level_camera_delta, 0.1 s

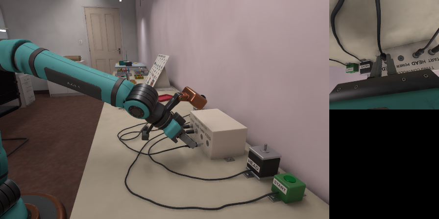R 86 311 570, 69 70 15, -21 0 98, 14. Camera 369, 0 32 95, 100 1 0

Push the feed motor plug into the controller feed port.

R511500504499500501486
